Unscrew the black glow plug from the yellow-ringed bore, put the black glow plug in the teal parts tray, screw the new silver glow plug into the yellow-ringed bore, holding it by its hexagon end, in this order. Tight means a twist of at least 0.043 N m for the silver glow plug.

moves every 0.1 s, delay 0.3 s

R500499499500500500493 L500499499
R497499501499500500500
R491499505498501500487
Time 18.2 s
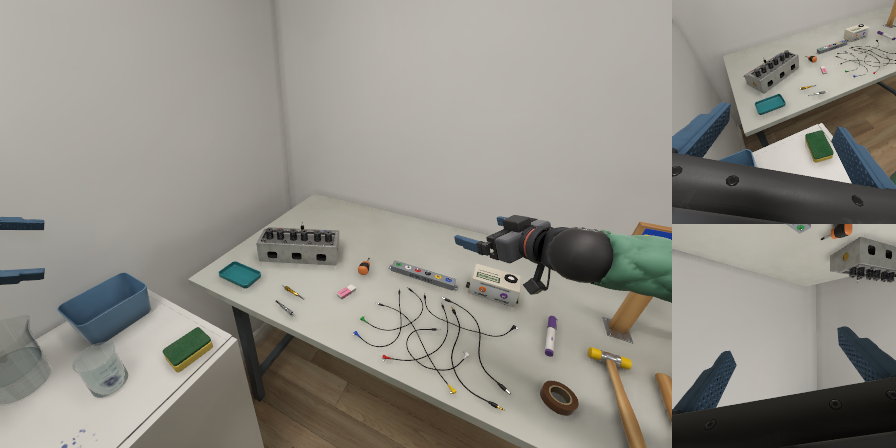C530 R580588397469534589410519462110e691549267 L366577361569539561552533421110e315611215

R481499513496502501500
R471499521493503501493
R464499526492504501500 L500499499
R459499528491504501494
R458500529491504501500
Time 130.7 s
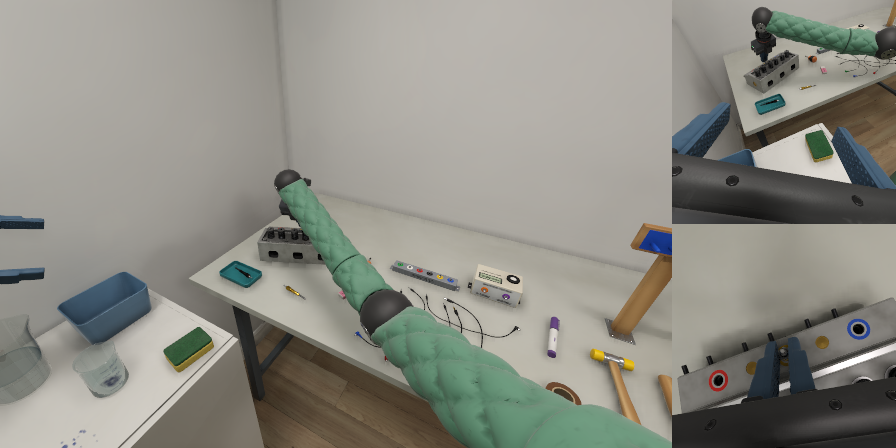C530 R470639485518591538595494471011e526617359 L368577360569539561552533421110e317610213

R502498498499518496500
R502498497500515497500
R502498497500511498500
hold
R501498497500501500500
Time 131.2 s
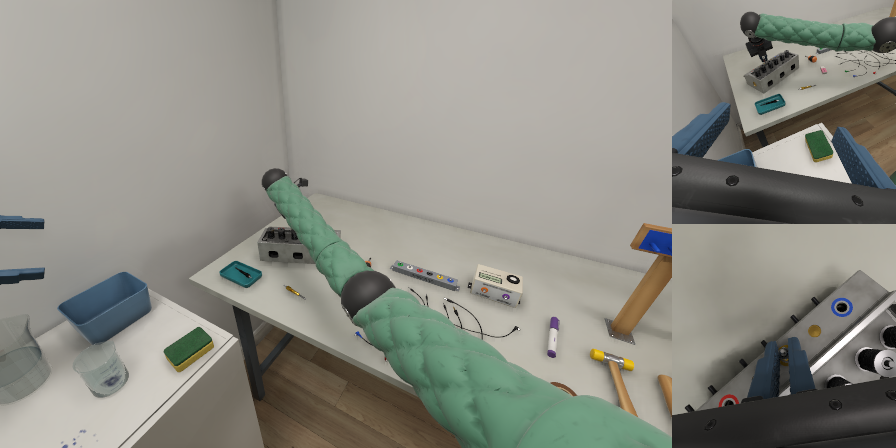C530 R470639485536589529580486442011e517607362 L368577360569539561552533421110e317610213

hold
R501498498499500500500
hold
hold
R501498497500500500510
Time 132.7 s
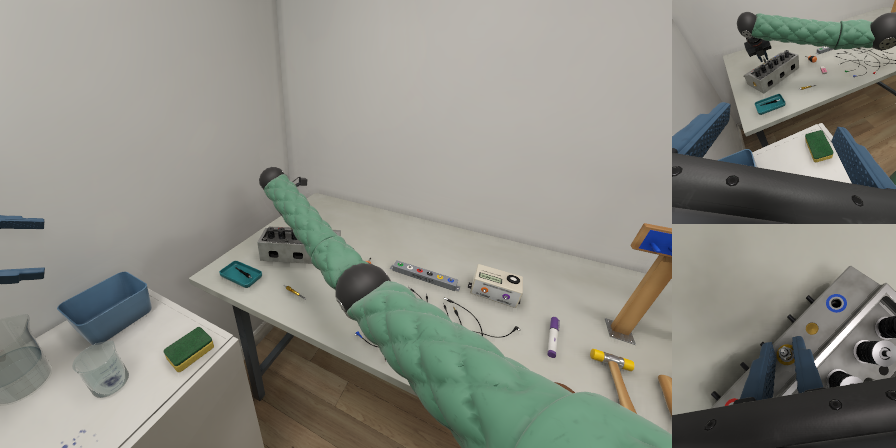C530 R470637485536589528580486442020e518607361 L368577360569539561552533421110e317610213

R500499499501482505500
R500499499501482505500
R500499499500481505500
R501498500500481505500
R501498500501482506500
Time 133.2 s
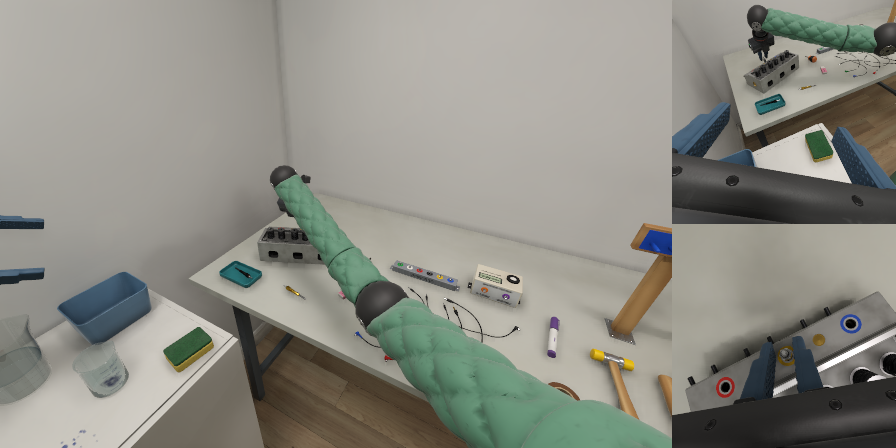C530 R469637485516591538596495473017e528618360 L368577360569539561552533421110e317610213

R500498499501481506500
R500499499500481505500
R500498499500482505500
R500498499501482505500
R501498499501481505500
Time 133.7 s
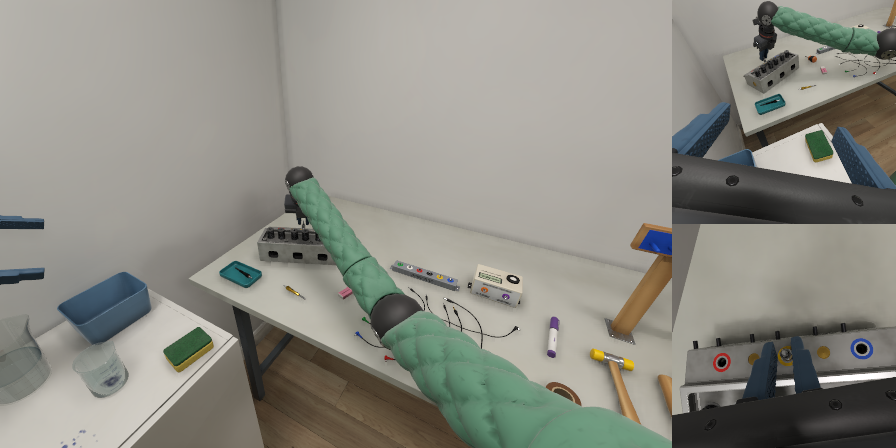C530 R469636485492591540599504509017e536623359 L368577360569539561552533421110e317610213

R501498499500481506500
R500498498500482506500
R500499498500482505500
R500499498501482505500
R500498498501482505500
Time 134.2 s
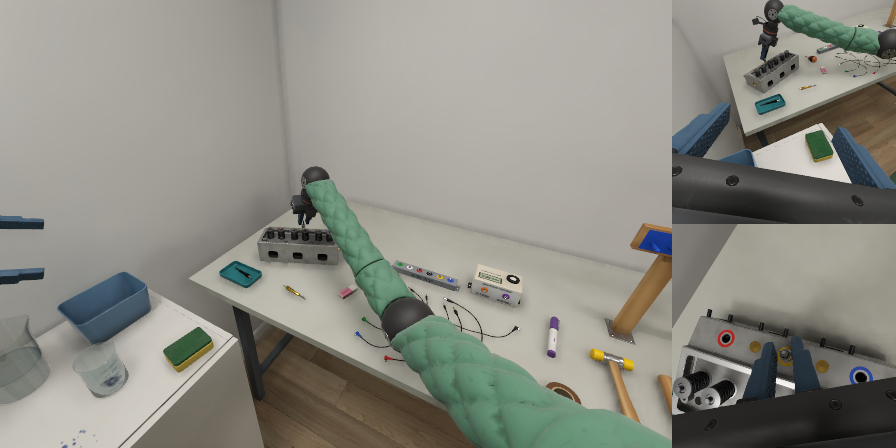C530 R468636485470589534589514543017e541625359 L368577360569539561552533421110e317610213

R501498498500481505500
R501498499500481506500
R501500498500482506500
R500501497500482505500
R500502496501481505500
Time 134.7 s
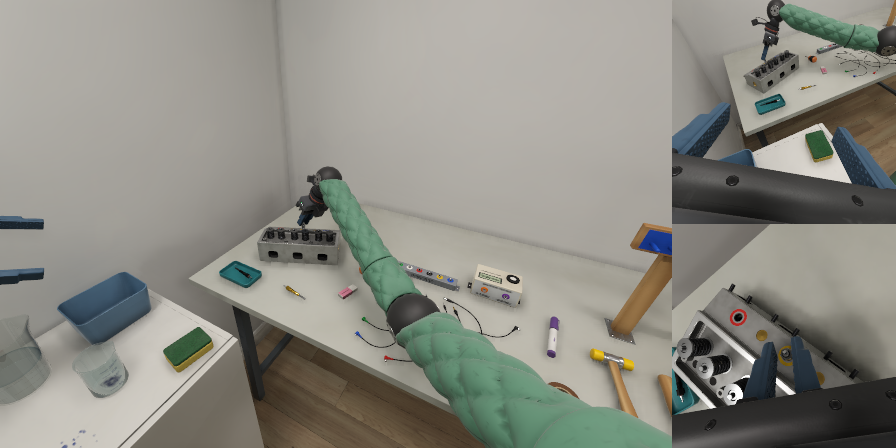C530 R468636485452585520567520572017e543621361 L368577360569539561552533421110e317610213

R500501496501481505500
R501502497500482505500
R501500498500485504500
R502499497500489503500
R501497497501495502500
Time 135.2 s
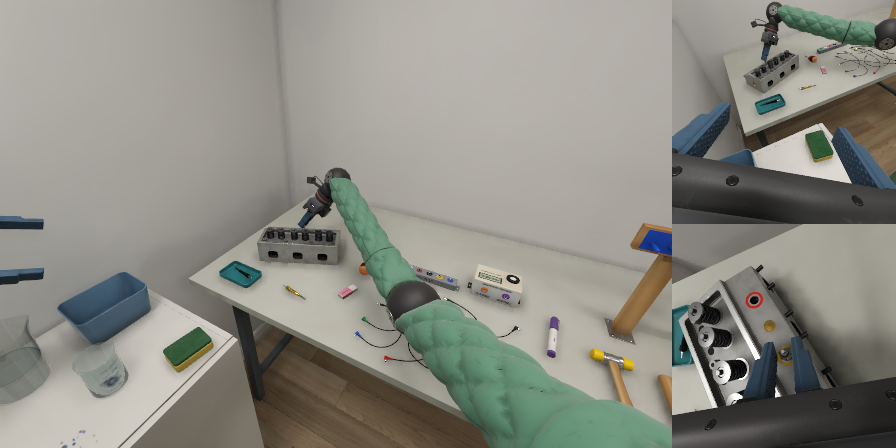C530 R467638484441580503538525589017e542616364 L368577360569539561552533421110e317610213

hold
R502498498500500500500
R502498499500500500483
hold
hold
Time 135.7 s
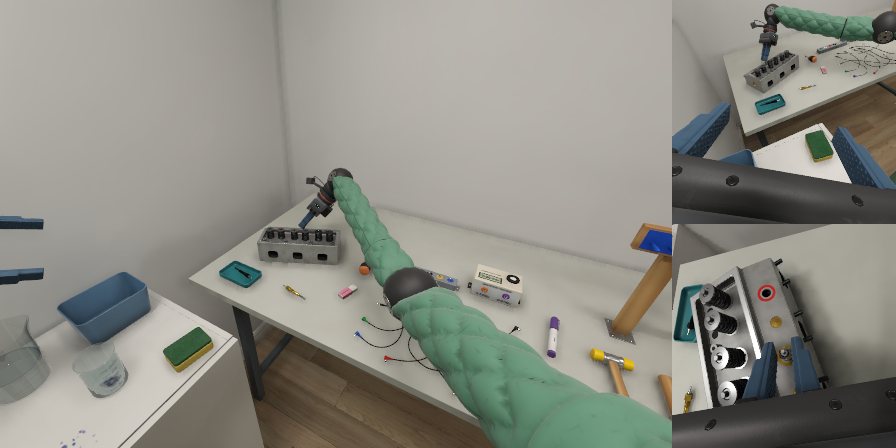C530 R467638483437577494522526594017e540610366 L368577360569539561552533421110e317610213

hold
hold
R501499499500504499500
R501499499500509498500
R501499499499514496500
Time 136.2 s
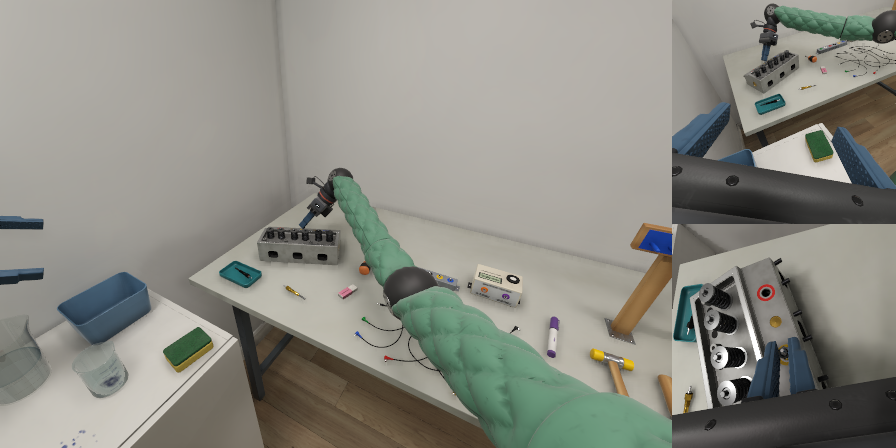C530 R467638483437577493522526594011e540610366 L368577360569539561552533421110e317610213

R501499500499517495500
R501499500499519496500
R501499500499519496500
R501499500500518496500
R501499500500518496500
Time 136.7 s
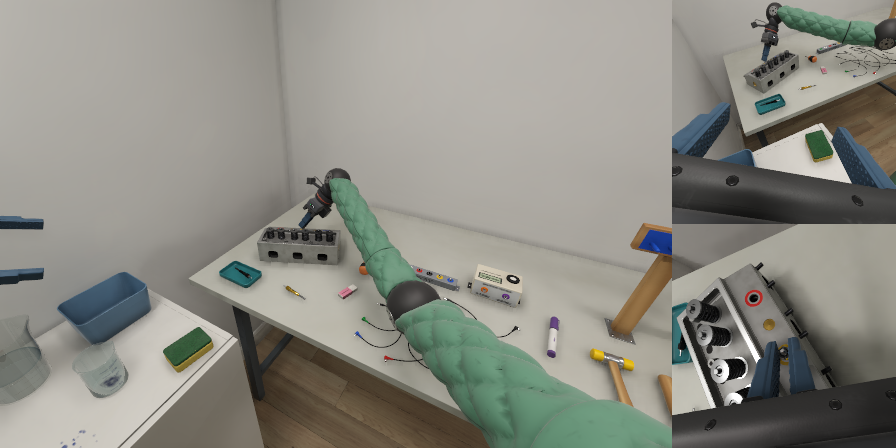C530 R467638484444582509548524585011e543619362 L368577360569539561552533421110e317610213

R502499500499519495500
R502499500499519496500
R502499500500519496500
R502499500500519495500
R502499500499519496500
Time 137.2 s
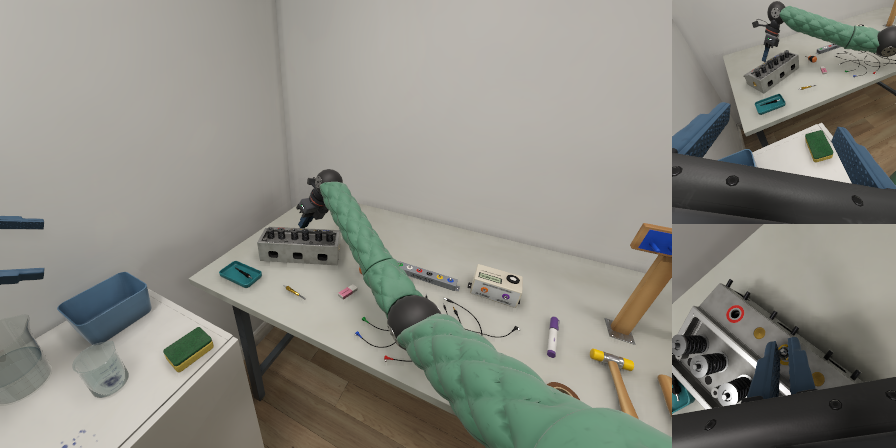C530 R468639484458587526576518562011e543625359 L368577360569539561552533421110e317610213

R502499500499519496500
R502499499500519496500
R502499499500518496500
R502499499499518496500
R502499499499518496500
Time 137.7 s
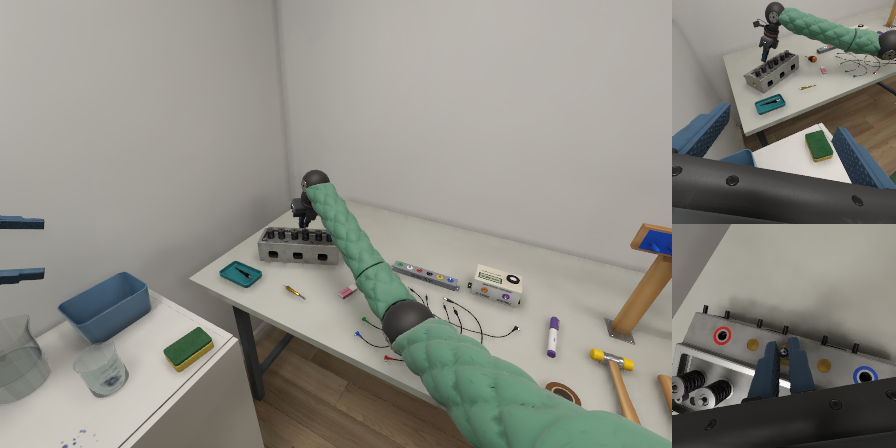C530 R469639485479590538595510530011e539626358 L368577360569539561552533421110e317610213

R502499499499519495500
R502499499499519495500
R502499499499518496500
R502499499500518496500
R502499499500519495500
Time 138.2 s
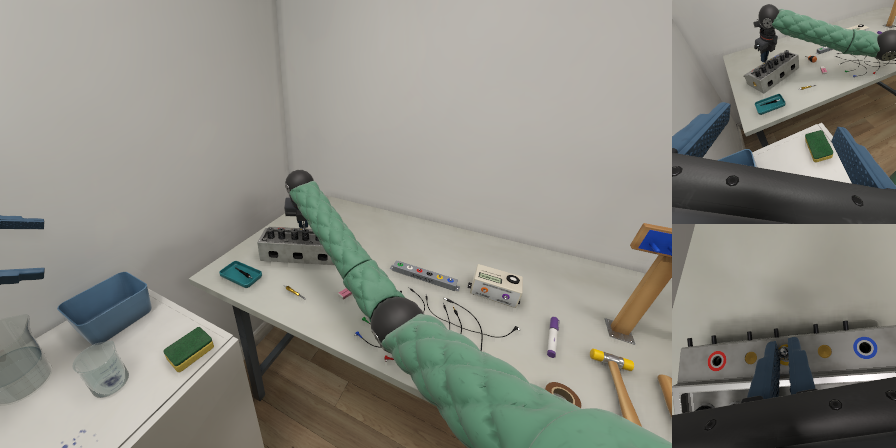C530 R469639485502591541600500495011e532623358 L368577360569539561552533421110e317610213

R502499499499519496500
R502499499499518496500
R502499498500518496500
R502499498500518496500
R502499498499517496500
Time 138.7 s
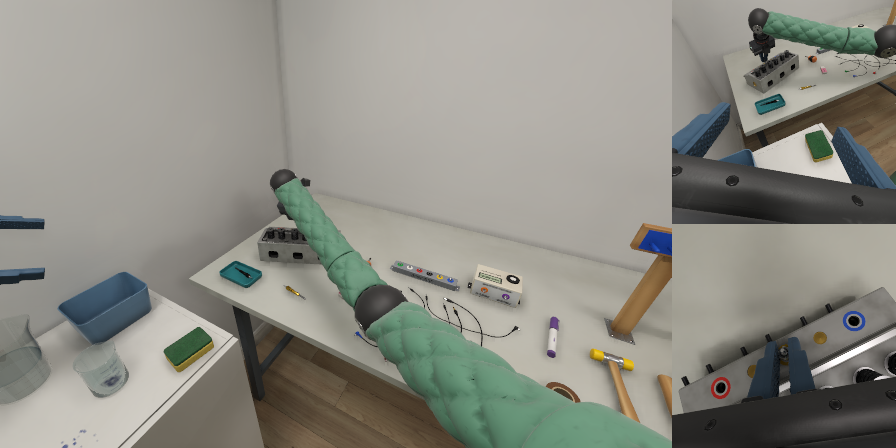C530 R470639485522591536593492464011e525617360 L368577360569539561552533421110e317610214

R502499498500515497500
R502499498500511498500
R502499498500506499500
hold
R502499498
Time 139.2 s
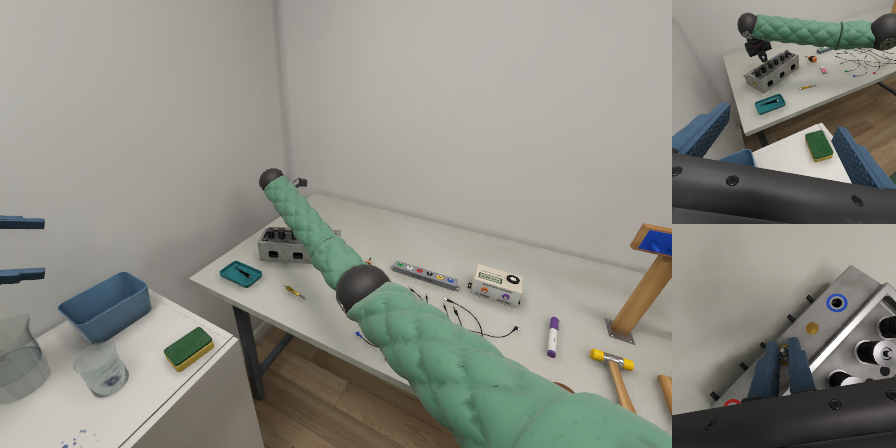C530 R470639484540588525575484436011e514603362 L368577360569539561552533421110e317610214

hold
R502499498500500500510
R502499498500500500509
hold
R501498498
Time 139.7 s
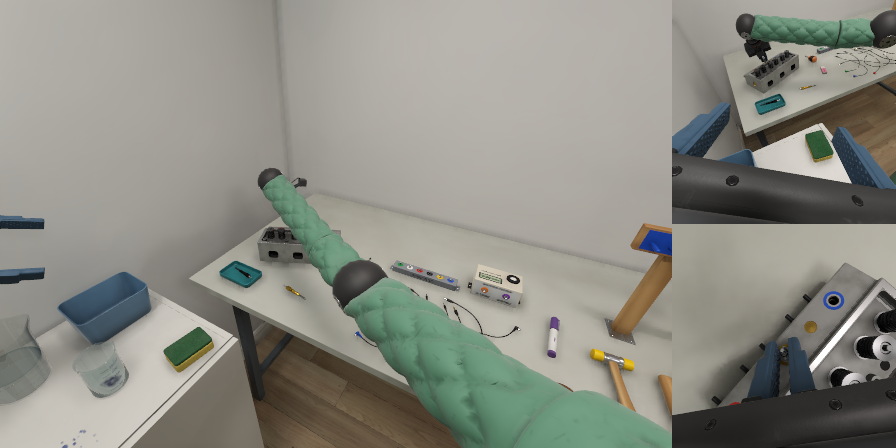C530 R470639484541588525574484434011e514602362 L368577360569539561552533421110e317610213

R501497498500499501500
R501495499500495502500
R501493500500491503500
R501493501500487504500
R501493501501483505500e512510501
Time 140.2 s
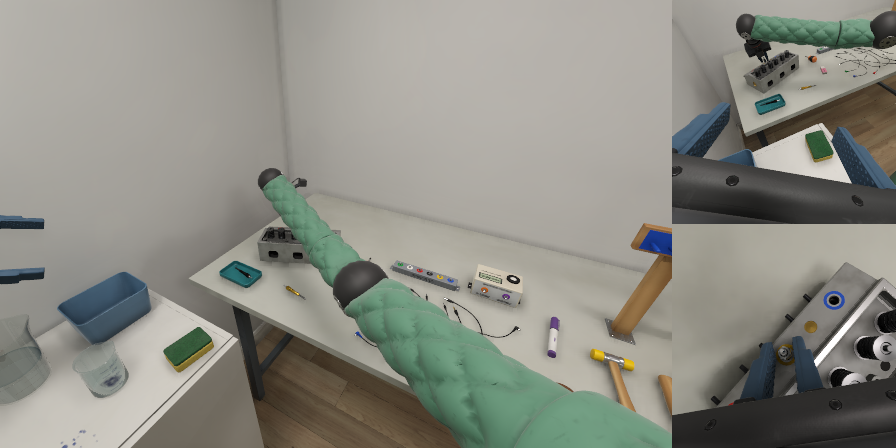C530 R470638484539588526576485437020e515604362 L368577360569539561552533421110e317610213

R501496500501481505500e515512501
R501498500500481505497
R500499500500482505500
R500498499501482505500
R500498499501481505500
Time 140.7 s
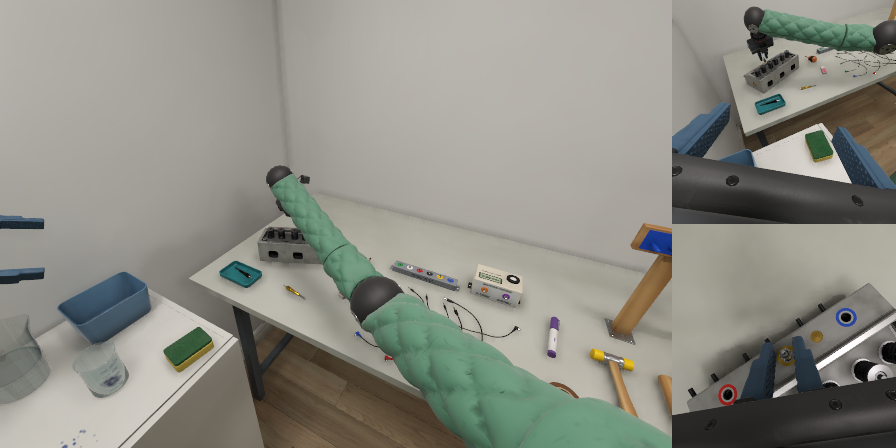C530 R470636485522591536593492463020e525614361 L368576360569539561552533421110e317610213

R501499500500481506500
R500499499500482506500
R500498499501481505500
R501499499501481505500
R500498499500481505500
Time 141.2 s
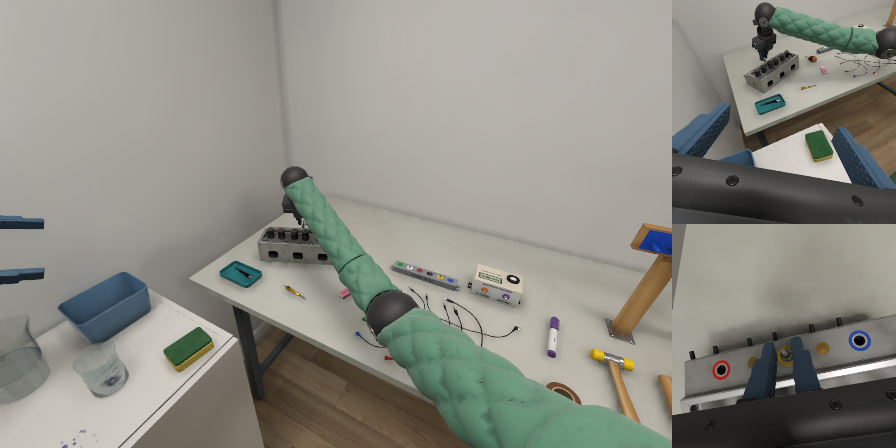C530 R469636485499591540600502498017e533622359 L368577360569539561552533421110e317610213

R500498499500481505500
R500498499501482506500
R501498499501482506500
R500498498500482505500
R500499498500482505500
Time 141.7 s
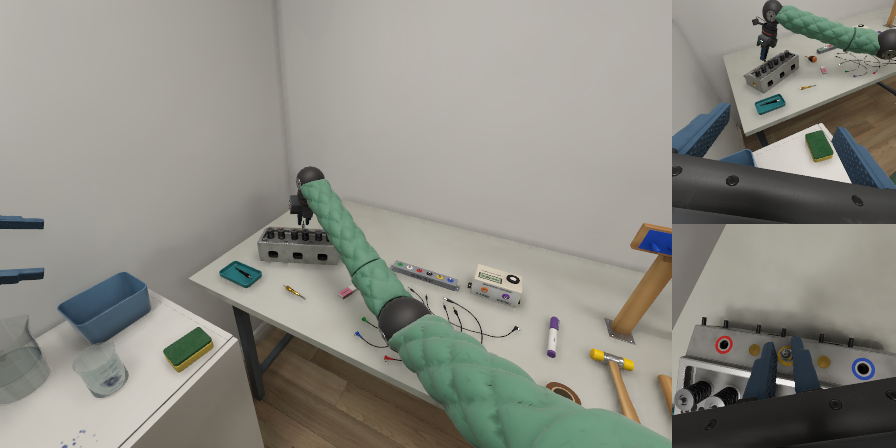C530 R469636485479590537595510530017e538624359 L368577360569539561552533421110e317610213

R500498498500481505500
R501498499500481505500
R501498499501482506500
R501499498501482506500
R500500497500481505500
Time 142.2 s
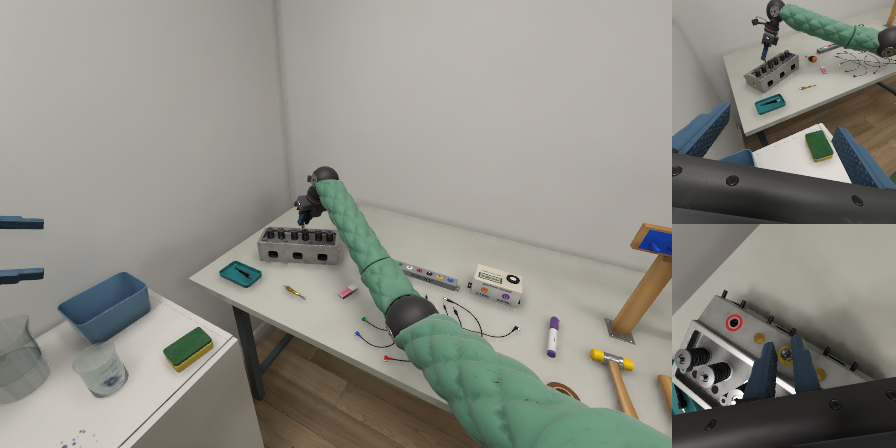C530 R468636485457587525574519564017e542623360 L368577360569539561552533421110e317610213

R500501497500481505500
R500502497501482505500
R501501497501482505500
R501501496500482505500
R501500497500486504500
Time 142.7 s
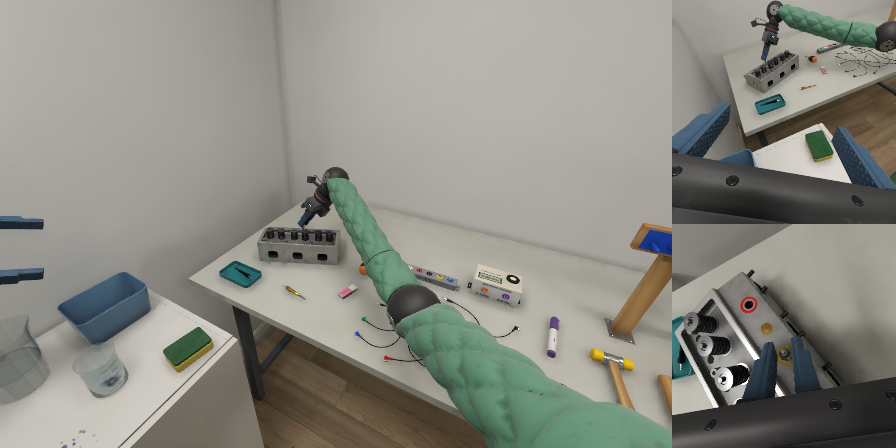C530 R467638484443581508545524586017e542618363 L368577360569539561552533421110e317610213

R501499497500489503500
R501498498500494502500
hold
hold
R502498498500500500483
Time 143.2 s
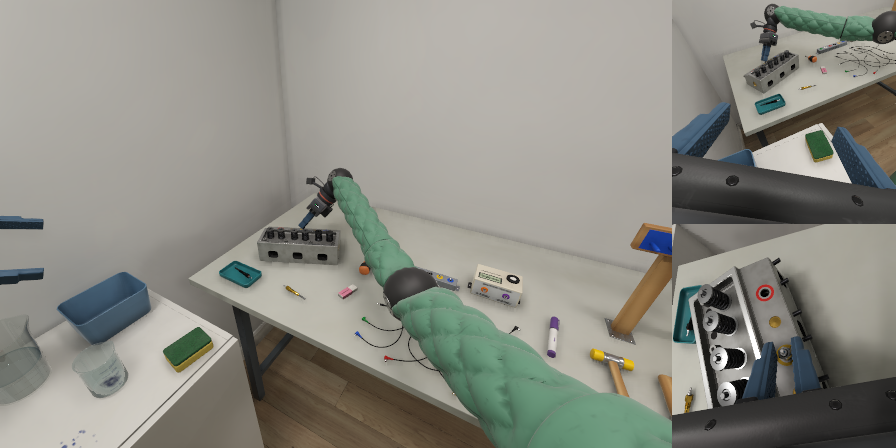C530 R467638483437577493522526594017e540610366 L368577360569539561552533421110e317610213

hold
hold
hold
R501499498500501500500
R501499499500504499500
R501499499500509498500
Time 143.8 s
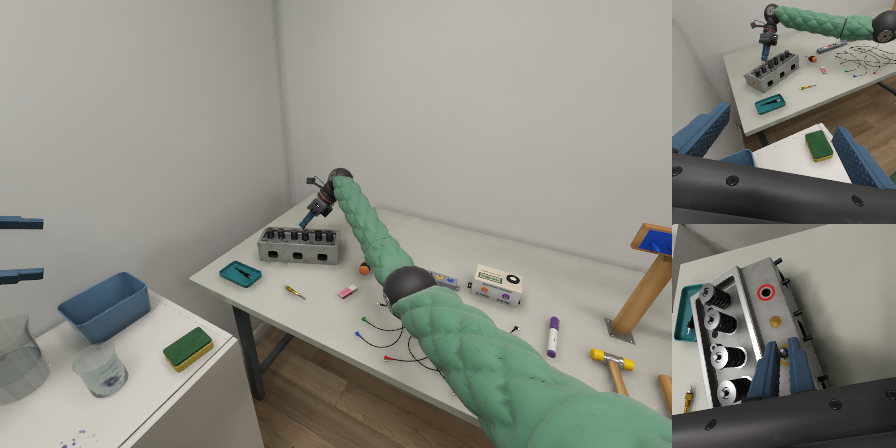C530 R467638483437577493521526594011e540609366 L368577360569539561552533421110e317610213

R501499499500514496500
R501499500500517495500
R501499500499518496500
R501499500499518496500
R502499500500519496500
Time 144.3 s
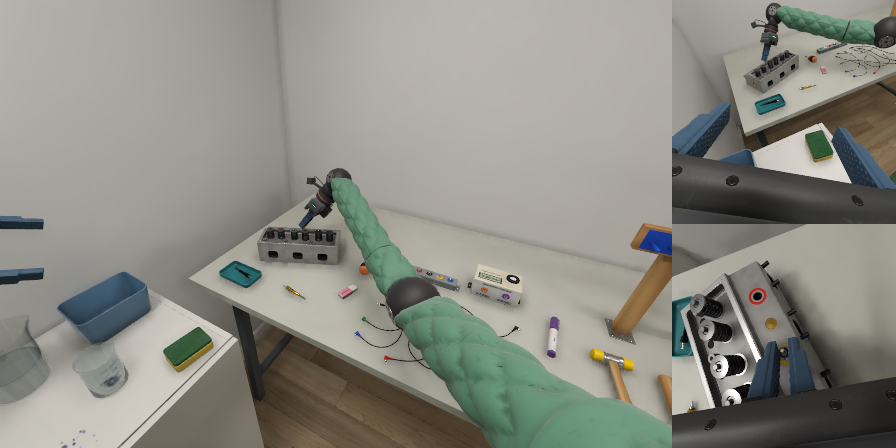C530 R467638484441580503538524589011e542615364 L368577360569539561552533421110e317610213

R502499500499519496500
R502499500499519495500
R501499500499518496500
R502499500500518496500
R502499500500518495500
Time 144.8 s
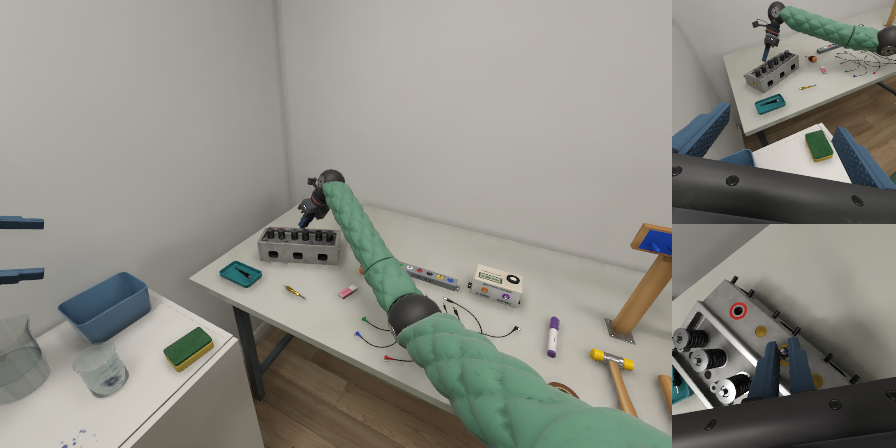C530 R468639484455586524572519567011e543624359 L368577360569539561552533421110e317610213

R502499500499519495500
R502499499499519496500
R502499499500518496500
R502499499499518496500
R502499499499519496500
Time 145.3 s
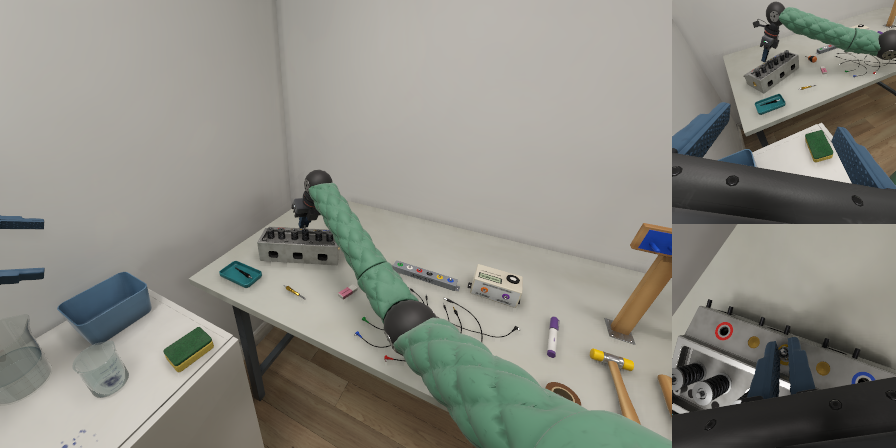C530 R468639485474590536592512537011e540626358 L368577360569539561552533421110e317610213

R502499499500519495500
R502499499500518495500
R502499499499518496500
R502499499499519496500
R502499499500519496500
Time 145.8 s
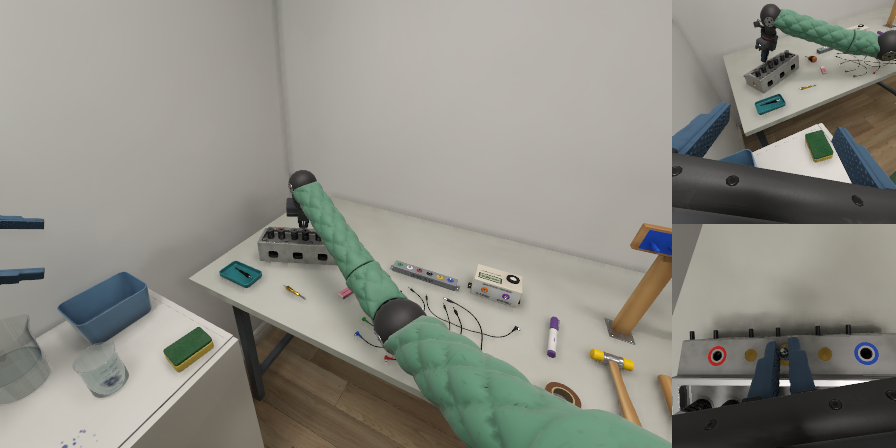C530 R469639485495591541600503506011e536625358 L368577360569539561552533421110e317610213

R502499499500518496500
R502499499499518496500
R502499499499518496500
R502499498500518496500
R502499498500518496500
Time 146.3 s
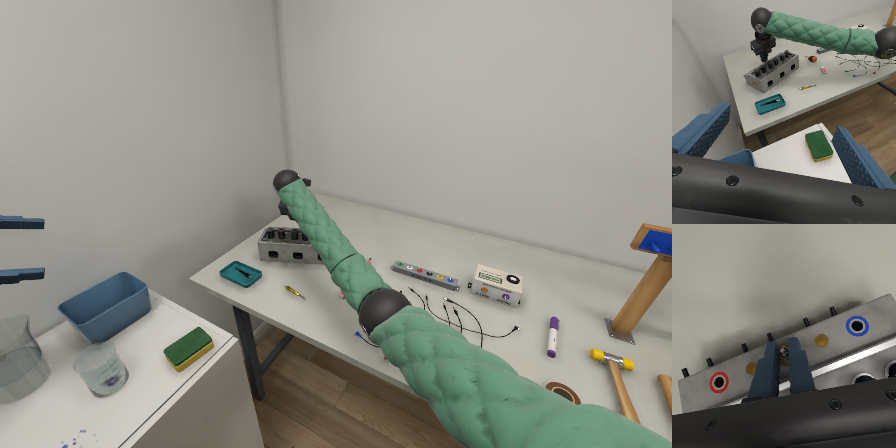C530 R470639485520591537594493467011e525617360 L368577360569539561552533421110e317610214

R502499498499518496500
R502499498499515497500
R502499498500511498500
R502499498500506499500
hold
